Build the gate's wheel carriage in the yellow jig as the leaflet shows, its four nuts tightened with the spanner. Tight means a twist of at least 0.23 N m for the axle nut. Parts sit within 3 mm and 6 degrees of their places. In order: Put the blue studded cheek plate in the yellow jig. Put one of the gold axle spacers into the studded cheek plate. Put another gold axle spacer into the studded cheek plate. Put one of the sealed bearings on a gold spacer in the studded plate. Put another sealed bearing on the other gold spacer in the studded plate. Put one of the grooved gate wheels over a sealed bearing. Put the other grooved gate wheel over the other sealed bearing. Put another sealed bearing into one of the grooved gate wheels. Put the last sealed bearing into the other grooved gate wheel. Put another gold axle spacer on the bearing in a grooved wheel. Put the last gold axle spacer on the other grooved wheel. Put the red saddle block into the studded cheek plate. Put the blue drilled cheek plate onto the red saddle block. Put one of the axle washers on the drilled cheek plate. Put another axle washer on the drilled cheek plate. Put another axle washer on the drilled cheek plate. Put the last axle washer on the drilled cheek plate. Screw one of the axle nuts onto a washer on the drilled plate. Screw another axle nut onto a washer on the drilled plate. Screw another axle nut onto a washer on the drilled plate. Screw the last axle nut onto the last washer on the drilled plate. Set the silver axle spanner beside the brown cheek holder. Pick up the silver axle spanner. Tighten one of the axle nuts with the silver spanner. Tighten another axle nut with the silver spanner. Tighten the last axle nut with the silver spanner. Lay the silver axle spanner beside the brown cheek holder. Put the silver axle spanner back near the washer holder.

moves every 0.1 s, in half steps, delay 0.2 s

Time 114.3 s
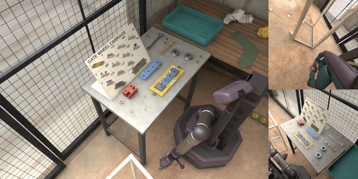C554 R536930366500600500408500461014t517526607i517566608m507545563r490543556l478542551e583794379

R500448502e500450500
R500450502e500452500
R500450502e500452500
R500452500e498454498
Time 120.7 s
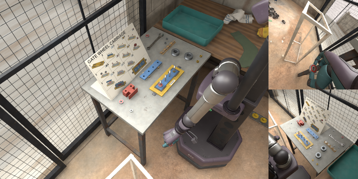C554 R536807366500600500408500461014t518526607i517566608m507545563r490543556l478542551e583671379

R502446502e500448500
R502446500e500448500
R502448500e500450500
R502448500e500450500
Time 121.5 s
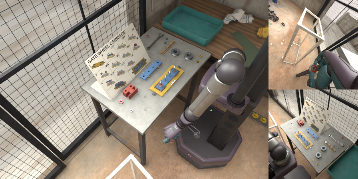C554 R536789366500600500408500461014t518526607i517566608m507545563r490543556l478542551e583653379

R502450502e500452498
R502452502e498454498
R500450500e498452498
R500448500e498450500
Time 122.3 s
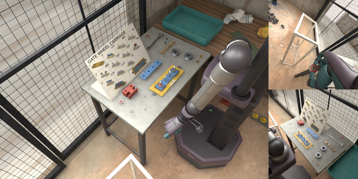C554 R536772366500600500408500461014t518526607i517566608m507545563r490543556l478542551e583636379

R502448502e498450498
R500444500e500448500
R502446500e500448500
R502446500e500450500
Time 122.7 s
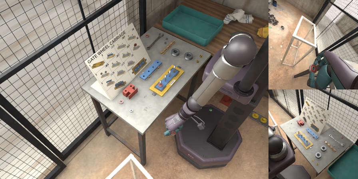C554 R536763366500600500408500461014t518526607i517566608m507545563r490543556l478542551e583627379

R502448502e498450498
R500452502e497454495
R500458502e495460493
R500466502e495468495
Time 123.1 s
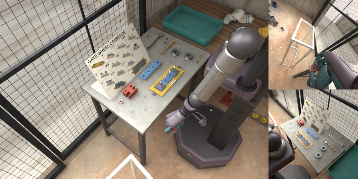C554 R536754366500600500408500461014t518526607i517566608m507545563r490543556l478542551e583618379

R502474502e496476497
R502482502
Rt499506497i502491496
hold
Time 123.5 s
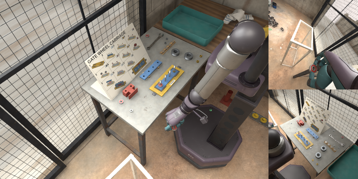C554 R536748366500600500408500461014t518526607i517566608m507545563r490543556l478542551e582612379

hold
hold
R502492500e500494498
R502478500e500480498
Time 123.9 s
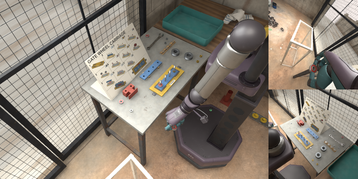C554 R536748366500600500408500461014t517526607i518566608m507545563r490543556l478542551e583611379

R502460500e500462500
R502446502e502448502
R502438502e504442503
R500442502e502444500
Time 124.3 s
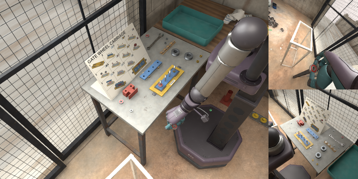C554 R536743366500600500408500461014t517526607i518566608m507545563r490543556l478542551e583608379

R500454502e497456495
R500474502e495474495
R502488502
hold
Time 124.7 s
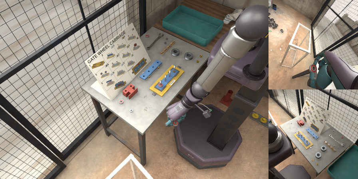C554 R536734366500600500408500461014t517526607i518566608m507545563r490543556l478542551e583598379

hold
R498498512500506500500t500508497i501490495
R494498523498514498500t501512495i502486493
R487498542498526498500
R480498557497536495500t501514494i503484492
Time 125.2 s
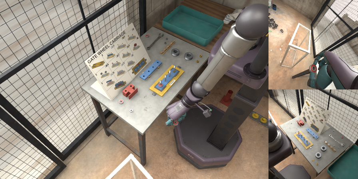C554 R536734366500600500408500461014t517526607i518566608m507545563r490543556l478542551e583597379

R476500569497542495500
R475500573497544495500
R475500573497546495500
R475500575499546494500
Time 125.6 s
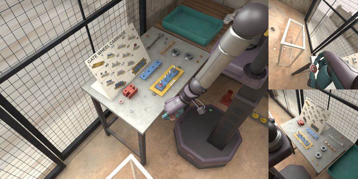C554 R533734375502600498402502480014t517526607i517566608m507545563r490543556l478542551e581597380

R475500577499546494500
R476500579499546494500
R480502584499548494500
R483502586499548494500
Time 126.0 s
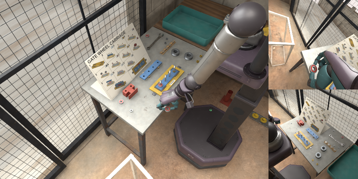C554 R529734387505600496400505507014t517526607i517566608m507545563r490543556l478542551e578597382

R489504598501546494500
R496506607501544494500
R504510618503542494500
R515512624503540496500
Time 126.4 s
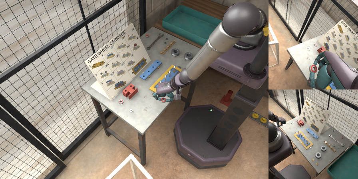C554 R525735400507600494405508531014t517526607i517566608m507545563r490543556l478542551e574598384

R527514628504532499500
R539516628504524501500e431512569
R549518628506518503500
R556518625505512505500
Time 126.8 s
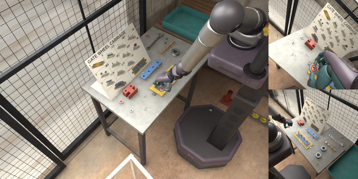C554 R526737420508599493416511554014t517526607i517566608m507545563r490543556l478542551e565600391

R560520622505508505500
R565520619505504505500
R567520619505502505500
R568520615503502505500e438562601
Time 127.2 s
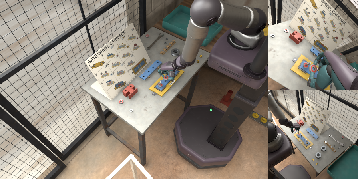C554 R535740445505600496423507563014t517526607i517566608m507545563r490543556l478542551e552603406

R564520610503504507500
R558518601503504507500
R547514581
R535508557504502503500
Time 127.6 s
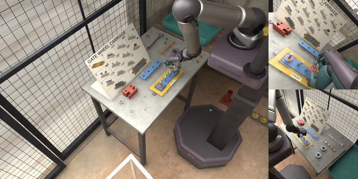C554 R546744465502600498424503564014t517526607i517566608m507545563r490543556l478542551e540613423

R521504532
hold
hold
hold
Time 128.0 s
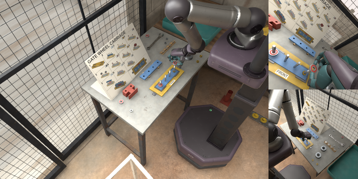C554 R552746476500600500424501565014t517526607i517566608m507545563r490543556l478542551e536621435

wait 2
R502510500
R502522500
R504526501
R502520500
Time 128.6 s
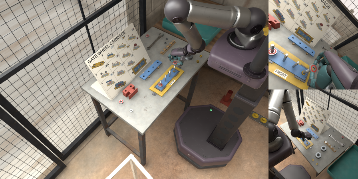C554 R552746477500600500425500566014t517526607i517566608m507545563r490543556l478542551e536622435

R502514500
R502512500
hold
Rt501511496i502488495
